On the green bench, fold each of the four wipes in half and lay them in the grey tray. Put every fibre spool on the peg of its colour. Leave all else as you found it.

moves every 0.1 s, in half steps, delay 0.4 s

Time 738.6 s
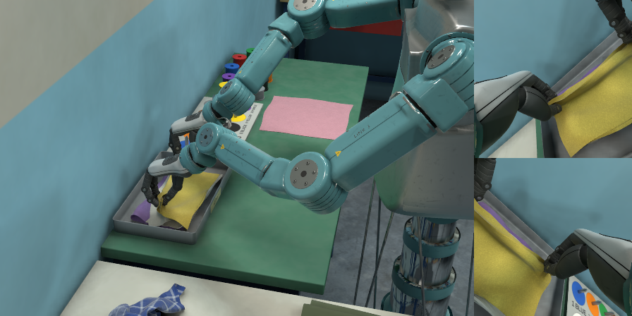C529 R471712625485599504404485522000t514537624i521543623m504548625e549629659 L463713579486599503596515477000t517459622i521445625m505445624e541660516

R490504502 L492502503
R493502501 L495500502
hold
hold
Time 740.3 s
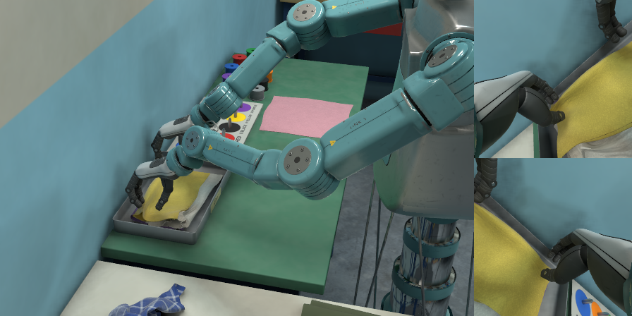C529 R465714626486599504404485522028t515525625i521568626m504569625e548633653 L457715580486599504596514477028t515475624i521431625m505431625e538657522

R502484501 L500484500
R501472503 L500472500499500502500
R502464501 L500462500
R503456499 L503456499
R507454499 L505456498
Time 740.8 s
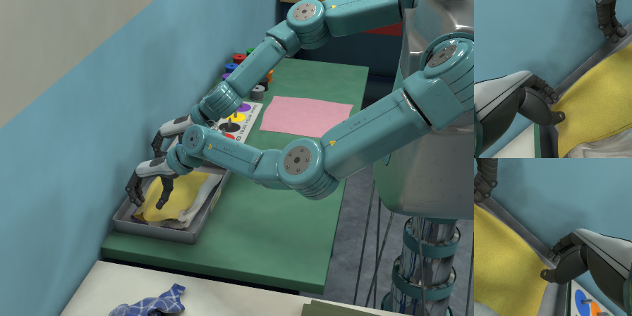C529 R465713626486599504404485522029t515525625i521569626m504569626e548633654 L457714580486599504596514477029t515475624i521432625m505431625e538657522

R512456497e499462522 L510456498502500501500
R520458496i500501500m500501500 L514456498i500499500
R525462494 L520462494e497494474
R530468492t500499500i500501500m500502500 L526470492498500499500t500502500i500498500m500499500
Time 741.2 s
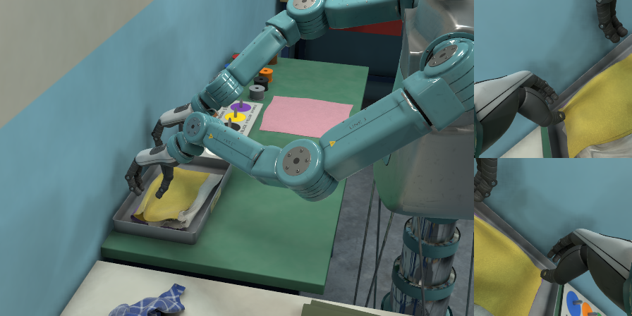C529 R465705627485599504404485522029t515525625i521569626m504569626e548628658 L457706580485599503596515477029t515475624i521432625m505431625e537656519

R536476490 L533476491i500499500
R542482491t500498500i500502500 L537482491t500502500i500498500m500498500
R544484490m500501500 L539486492
R544484490499500497500t500498500m500501500e505482518 L539486492499500497500t500502500i500498500m500498500
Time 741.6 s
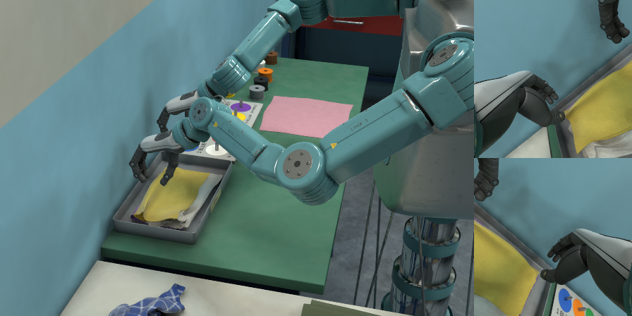C529 R470697626485599504404485522030t515524625i521569626m504569626e548621663 L461697579485599504596516477029t515475624i521431625m505431625e537655515

R542486491i500501500m500502500e503482512 L537486491
R537488491t500498500i500501500 L533486491m500498500
R530490492 L525488494
R520494494 L517494497
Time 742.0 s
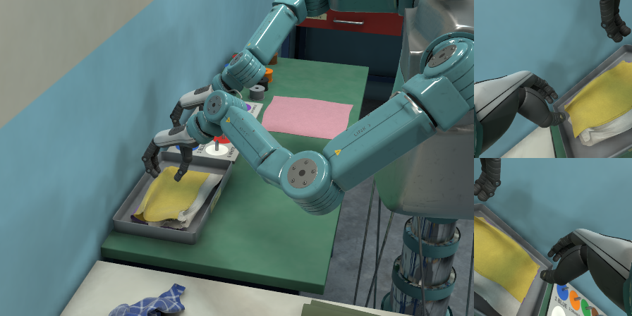C529 R479693623485599503404485522033t515523625i521571626m504571626e550617668 L469693577485599503596515477033t515477624i521429625m504429626e539656509

L508498497
L503500499
R500500500
hold
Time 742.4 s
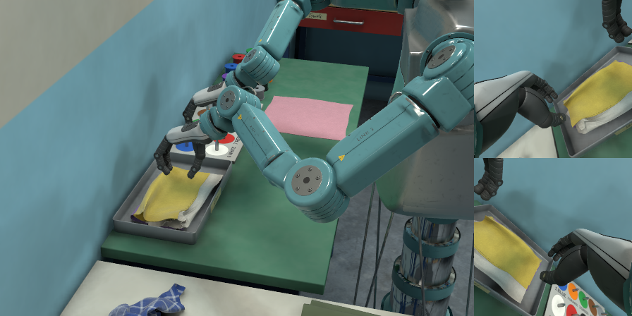C529 R486690622486599503404486522036t515521624i522572626m504573626e551615671 L475690576486599503596514477036t515478624i521428625m504427626e540657505

hold
B500495500
B499487500
B499477500
B498467500
B498459500
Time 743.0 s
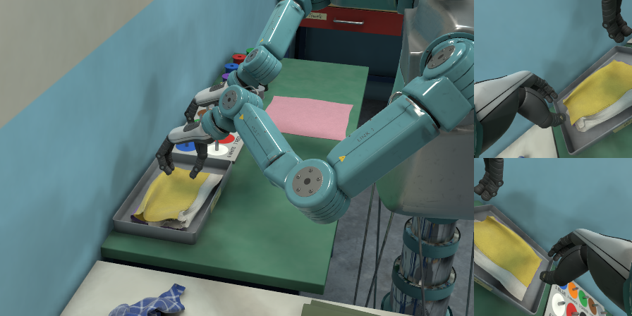C529 R487690621487599503404486522036t515521624i522572626m504573626e551614672 L476690576486599503596514477036t515478624i521428625m504427626e540658504

B498452500
B497446501
B497440501
B497437500
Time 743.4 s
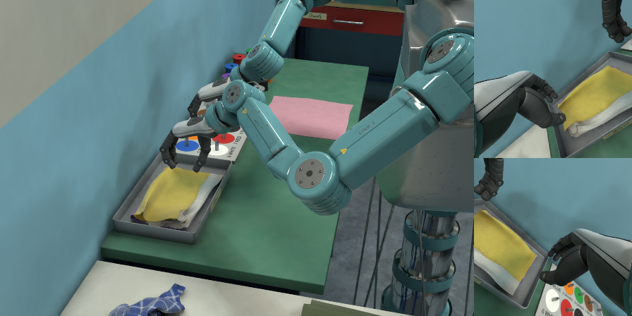C529 R489690630487599503404486522036t515521624i522572626m504573626e553614681 L478690585486599503596514477036t515478624i521428625m504427626e543658514

B496434500
B496433500
B497433501
B497435501
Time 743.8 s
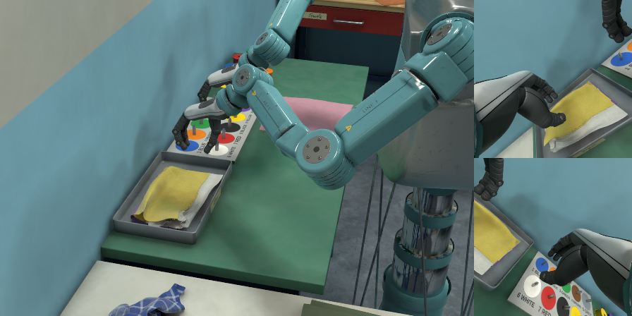C529 R494690653487599503403486522036t515521624i522572626m504573626e559614704 L483690607486599503596514477036t515478624i521428625m504427626e548658536

B497438500
B497442500
B497447500
B497454500
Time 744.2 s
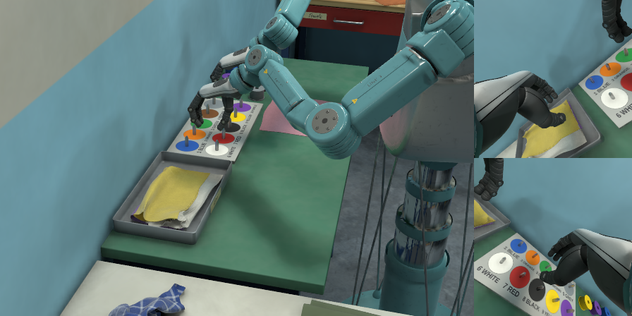C529 R501690682487599503403486522036t515521624i522572626m504573626e565614733 L490690637486599503596514477036t515478624i521428625m504427626e555658565

B498461500
B499470500
B499479500
B499488500
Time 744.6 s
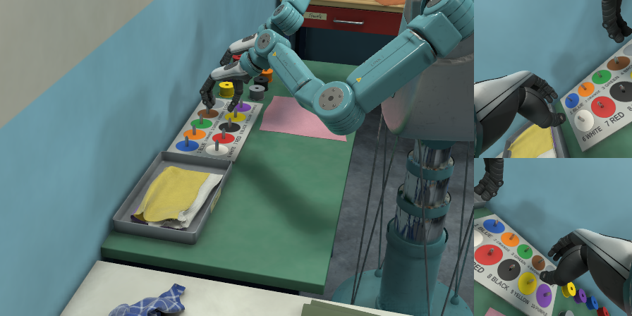C529 R507690708487599503403486522036t515521624i522572626m504573626e571614758 L496690662486599503596514477036t515478624i521428625m504427626e561658591

R499498497
hold
hold
hold
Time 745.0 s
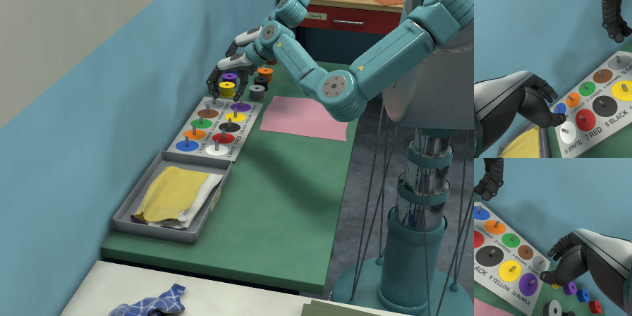C529 R510690722487599503403486522036t515521624i522572626m504573626e574614772 L499690676486599503596514477036t515478624i521428625m504427626e564658605

hold
R507502503 L507502503
R515506505i500501500m500501500 L515506505t500501500i500499500
R524510509501500498500 L524508509499500497500
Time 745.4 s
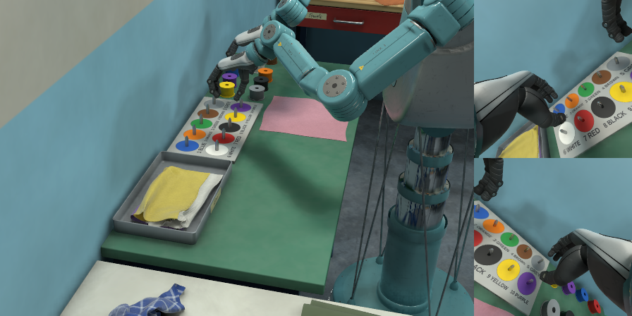C529 R510690722487599503403486522036t515521624i522572626m504573626e575614773 L499690676486599503596514478036t515478624i521428625m504427626e564658606

R532512513t500499500i500501500 L532510513t500502500i500499500m500499500
R541514517500500496500 L542514515499500497500
R548516520t500498500i500501500m500501500 L549518519499498497500i500499500m500499500
R552518520500500496500e518502528 L551516519499498497500
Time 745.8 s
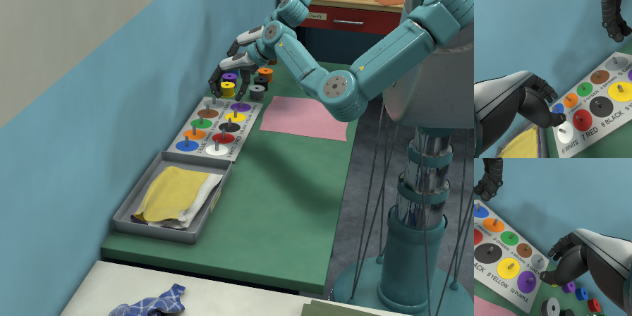C529 R512690723486599503403486522037t515521624i522572626m504573626e575615774 L501691677486599503596514478036t515479624i521427625m504427626e565658606

R554520521500498496500i500502500m500501500e519502526 L552518520500500496500t500501500i500498500m500499500
R552518522500500496500e520504527 L552518520498500495500i500499500
R552520520500500496500t500499500m500501500e522510528 L554518521t501502500i500499500m500498500
R552520520500500496500e519506525 L554518521500500496500
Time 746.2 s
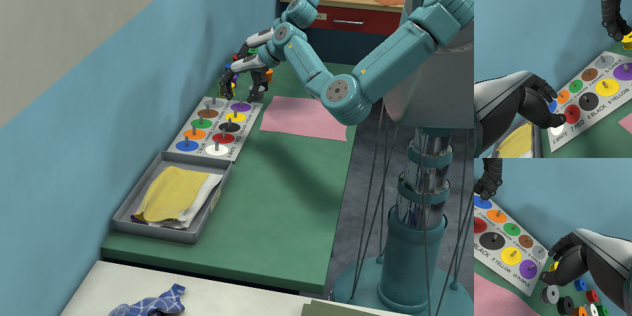C529 R520693727489599503403488522039t515520624i522573626m504574626e578616779 L509693680488599502597512478039t515480624i521426625m504426626e567661607

R553518523500500496500t500498500i500501500m500502500 L552520520500500496500i500499500
R553518523502500496500 L552518520498500495500t500501500i500499500
R552520520502500496500 L555520519t500501500i500499500m500499500
R551524518500500496500i499501500 L553522518499498497500i500499500
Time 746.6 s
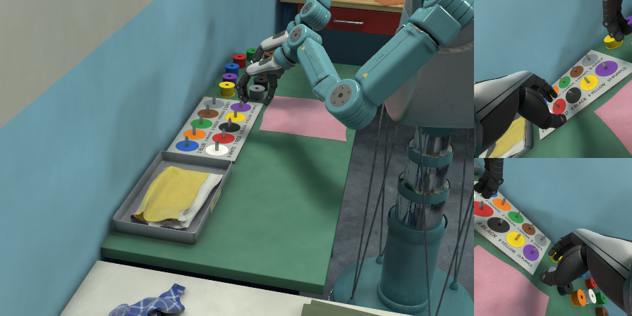C529 R531697731491600503403491522041t515519624i522575626m504575626e583617785 L521697685491600501597509478041t515481624i521425625m504425626e571665609

R551526518500500496500t500499500 L552526516500498496500t500501500i500499500e517514510
R550528515500500496500e531528523 L549528512t500501500i500499500
R549530512500500496500t500499500i500501500m500501500e532534522 L548530511499500497500t500502500i500499500m500499499
R549532512500500496500 L549532512499500497500t500501500
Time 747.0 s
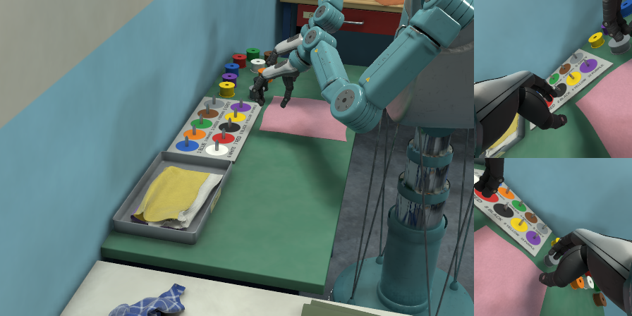C529 R543701736494600504403493522044t515517624i522576626m504577626e587619790 L532701689494600501597506478044t515482624i521424625m504423626e575669613

R548534511500500496500e530530516 L548534511500500496500m500499500
R541538511499500497500e533536514 L540536508
R533540509499500497500t501499500e527534508 L534540507499502497500i500499500
R523540507e515526501 L522540504
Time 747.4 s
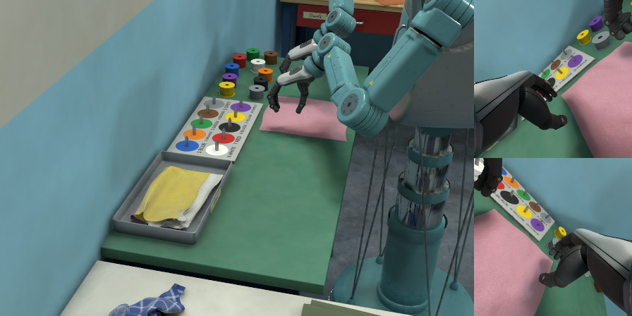C529 R554707739497600503402496522045t515517624i521577626m504577626e593625795 L543707692496600500598504479046t515484624i521423625m504423625e579673614

R514536502e506520496 L514536502
R509530500e503518495 L508528502
R504522500e501512498 L506522501
Re500504500 L503512499
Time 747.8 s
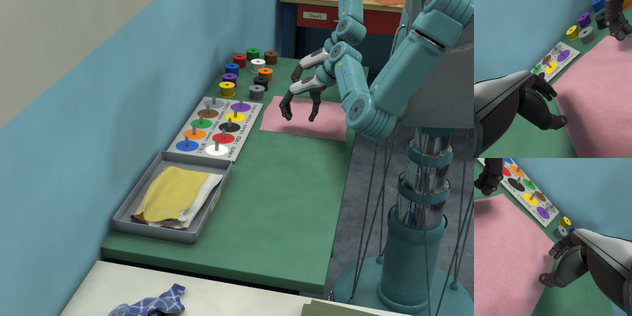C529 R563715741499600503402499521046t515516624i521577626m504578626e600632798 L552715694498600500598502479047t515484624i521422625m504422625e584676616

R500502500
hold
hold
hold
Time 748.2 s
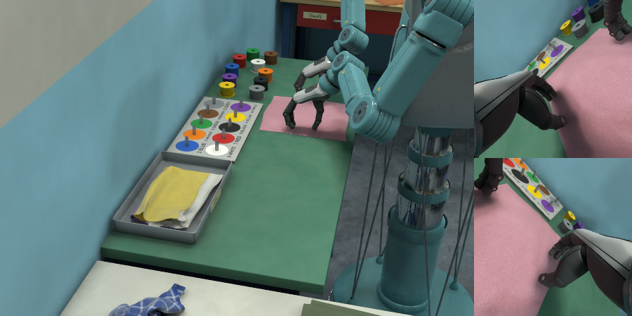C529 R565721742500600503402499522047t515516624i521577626m504578626e601635797 L555721694498600500598502478047t515484624i521422625m504422625e587677616

hold
hold
L498500499
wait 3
R502504501 L501504503
R503510504 L500510504
R503514504 L500514504
R502514501 L499514502
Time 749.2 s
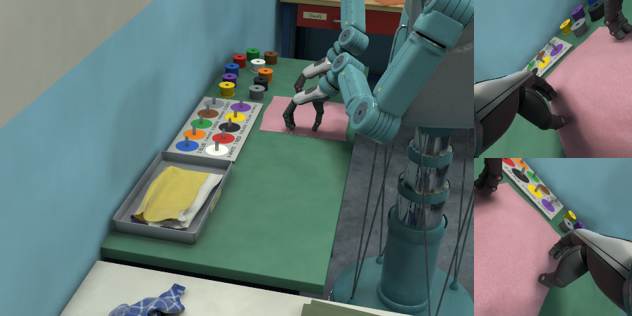C529 R565722742500600503402499522047t515516624i521577626m504578626e600636797 L555722694498600500598502478047t515484624i521422625m504422625e587677615

R502514501 L500516500t501500500
R504512502m500501499 L500514500
R503510504 L501510498
R502508501i500501499 Lt502500501
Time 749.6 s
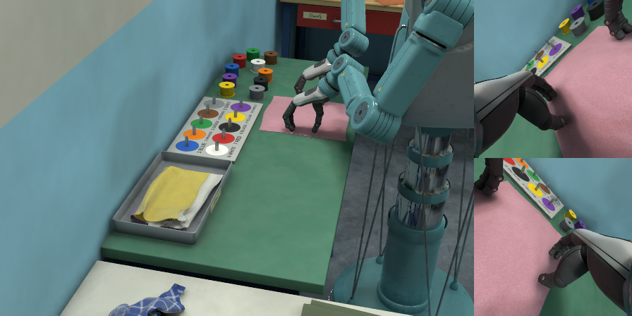C529 R565723742499600503402499522047t515515624i521577626m504578626e601636797 L554723695498600500598502478048t514485624i521422625m504422625e587677616

L503508499
R502506501
hold
Rm500500501
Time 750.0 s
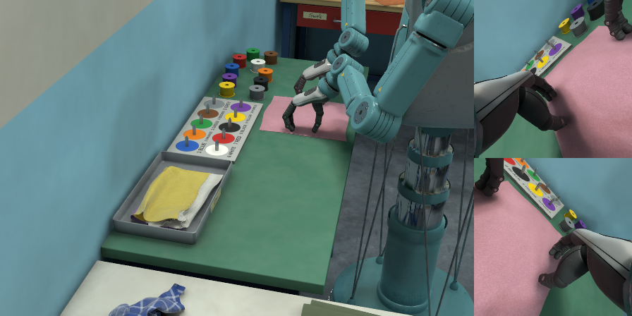C529 R565723742500600503402499521047t515516624i521578626m504578625e601636797 L554723695499600500598501478048t514485624i521422625m504422625e587677616

Ri500500501 Lt502500500
hold
Ri500499500 Lt503500500
Rt500499501 L500508500
Lt503500501
L500508500498500499500m499499500
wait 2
R503508504500500500500
Rt501498499m500500499 Lt503500500
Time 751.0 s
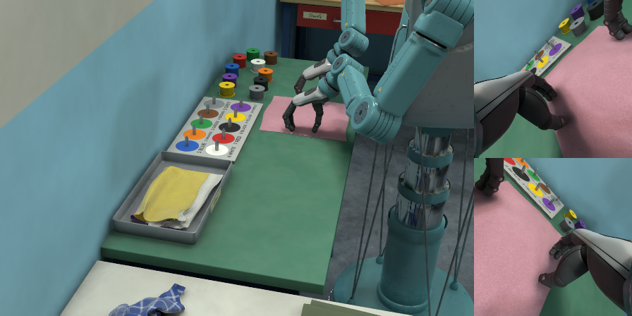C529 R565723742500600503402499522047t515516625i521578625m504578626e601636797 L554723695499600500598501478048t515485624i521422625m504422625e587677616

hold
R502508501 Lt504501500m500499501
hold
Rt500499501m500500501 L501508498500498500500m501499501
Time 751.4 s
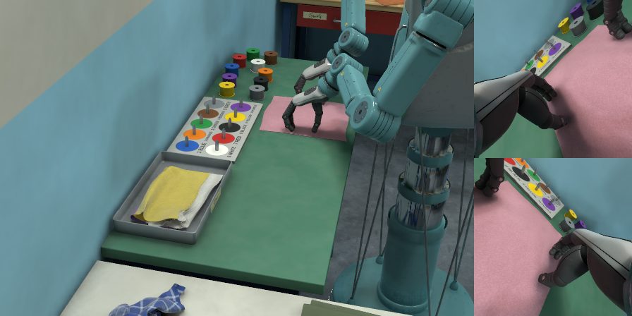C529 R565723742500600502402500521047t515516625i521578625m504578626e601636797 L554723695499600499598500478048t515484625i521422625m504422625e587677616

R502506501501500498500 Lt504500500
L502510501
Rt499498500 L502510501501500498500
Rm500501500
hold
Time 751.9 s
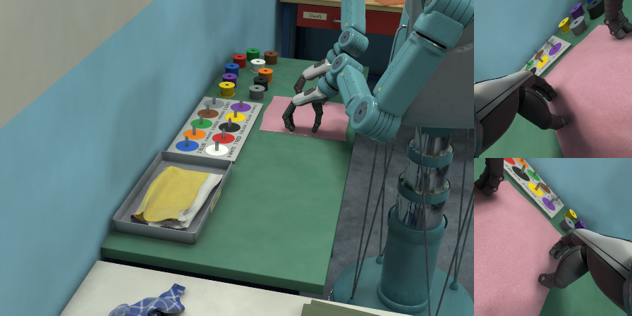C529 R565723742500600503402500522047t516515624i521578625m504578625e601636797 L554723695499600499598501479048t515485625i521422625m504422625e587677616

Lm499498500
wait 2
R502508501498500499500
Lm500498501
Ri501501501
Rt499499501m501502501 Lt504499500
hold
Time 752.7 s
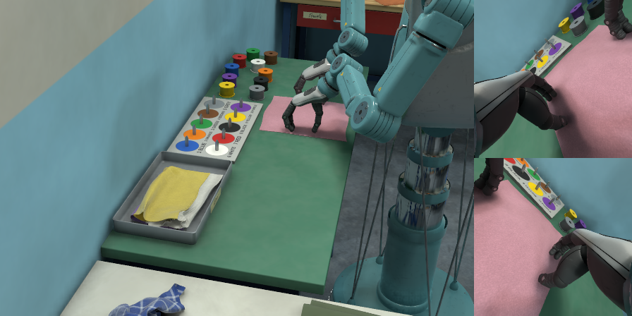C529 R565723742501600503402500522047t515515624i521578625m504578625e601636797 L554723695500600499598500478048t515485624i521422625m504422625e587677616

hold
R502508501
Rt499498500i501502500
hold
Rm500501501
Rt499505500i500495500m499495500 Lt501495500i500505500m500504500
Lt500495500
Ri500494500m500495500 Lm500505500
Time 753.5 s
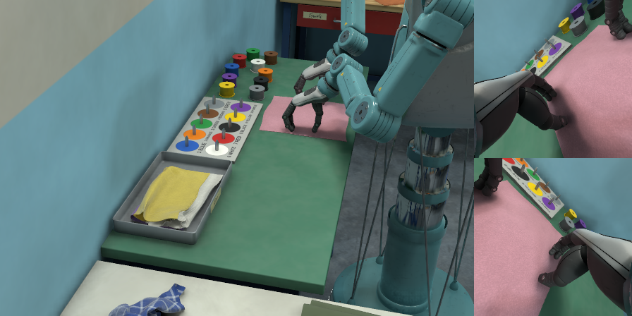C529 R565723742501600502402500522047t516516625i522578626m505578625e601636797 L554723695499600500598501478048t515485624i521422625m504422625e587677616

Rt500501500i500493500m500494500 Lt501499500i500505500
Rt500501499i500493499 Li500505500m500500501
Ri500497499m500494499 Li500505500
Rm500494499 Lt501499500i500505500m500499500
Ri500499500m500499500 Li500506500
Rt500509499i500494499m500498499 Lt501496500i500503499m500501500
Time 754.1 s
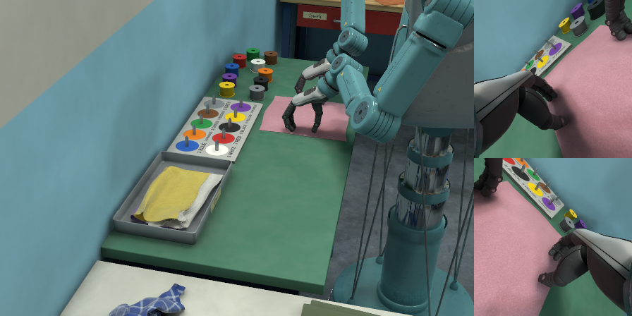C529 R565723742500600502402500522044t515516625i521576626m504573626e601636797 L554723695499600500598501479045t514485624i521426625m504423625e587677616

Rt501515498i500490498m500496498 Lt501489499i500508498m500504499
Rt501519497i499487497m500495498 Lt502482497i500512497m500506499
Rm500495499 Lt502481497i500511498m500507499
Rt501515497i500494499m500496500 Lt502483497i500507499m500507499
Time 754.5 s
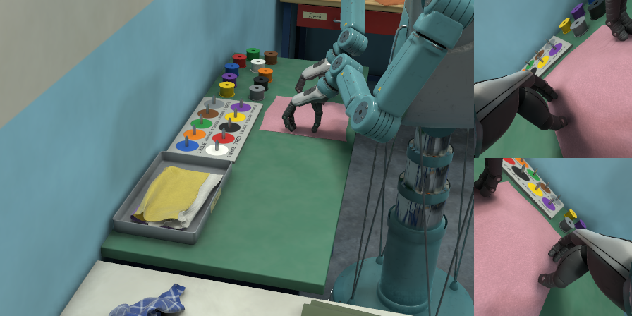C529 R565723742500600502402500522042t515515624i521573625m504569625e601636797 L554723695499600500598501479045t514486624i521427626m504423625e587677616

Rt501512498i500496500m500496500 Lt501490498i500505499m500508499
Rt501509498i500496500m500496500 Lt500493499i500505499m500508500
Rt501507499i500495500m500495500 Lt500495499
Rt500506499i500495500m500495500 Lt500496499i499504499m500508499
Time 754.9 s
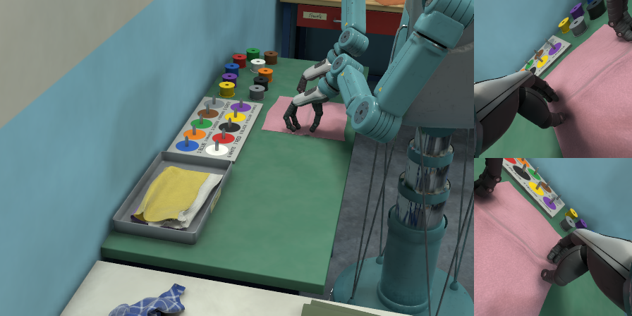C529 R566723742501600502402501521022t515526623i520561623m504565623e601636797 L554723695499600500598501479026t515473623i521438623m504426624e587677616

Rt500506499i500495499m500495499 Lt500496499i499504499m500508498
Rt500506499i500495499m500494499 Lm500508499
Rt500506498m500495499 Lt500496499i500504499
Rt501507498i500494498m500495499 Lt500495499m500504500
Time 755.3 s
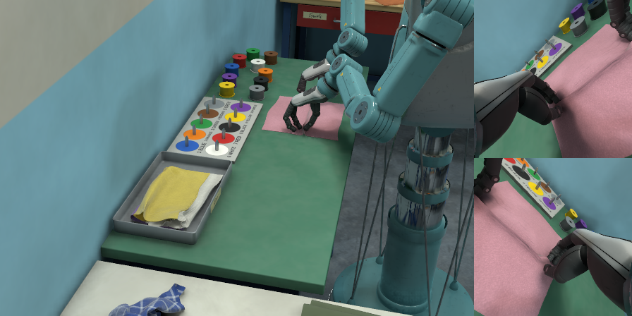C529 R565724742501600502402500521007t516537621i521556623m504561624e601636797 L554723695499600500598501479010t516463621i521445622m504430625e587677616

R502506501t501508498m500495499 Li500505499m500504499
Ri499494498
Ri499493498m501495499 Lt500494499i500506499m500504500
Rt501509497m501494499 Li500507498
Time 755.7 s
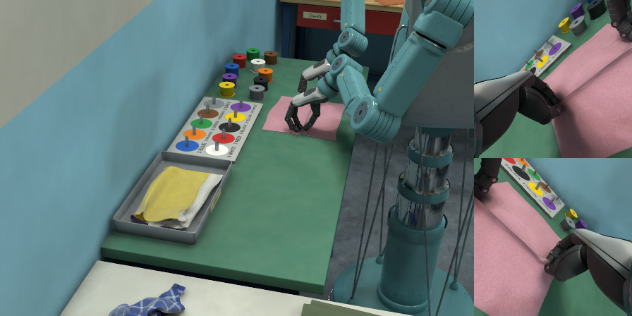C529 R565724742501600502402500521002t516539622i521554623m504556624e601636797 L554724695499600500598501479005t516461621i520446622m504437624e587677616

Ri500492498 L503508499t501493498i500508498m500503500
Rt501510496 Lt501492498i500509498
Rt501511496i499492497m500495498 Li499509497m500502499
Ri499492497m500494498 Lt500491497i499509497m500502500
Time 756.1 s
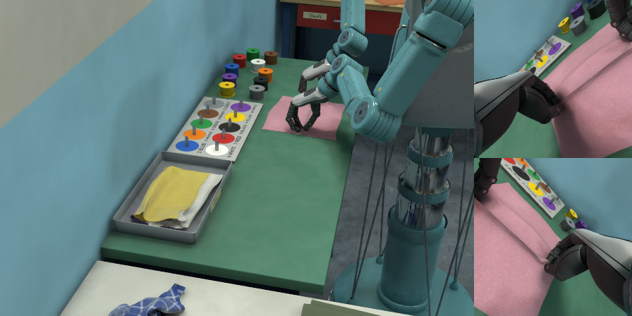C529 R565723742500600502402500521001t516539622i521554624m504555624e601636797 L554724695499600500598501479002t516460621i521446623m504441623e587677616

R506508501 Li499510497m501503500
Rt501512496 Lt501490497
Li499510496
Lt501489496i499511496m500502499
Ri500491497 L503510499t501488496
R506506501 L503508499
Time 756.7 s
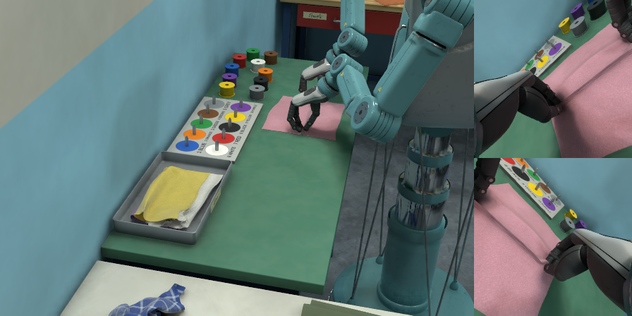C529 R565723742500600502402500521000t516538623i521553624m504553625e601636797 L554723695499600500598501479000t516461622i521447625m504445624e587677616

R506504501 L503506499m500502499
R504502500t501513496m500494498
L504504497m500503499
R504500500i498491496 L504502497
Rt501514495i498490496m500494497 L503502499
R502498501 L502500501t501488496
R500496500 L502498501i499512495
R500492500i499489496 L502494501
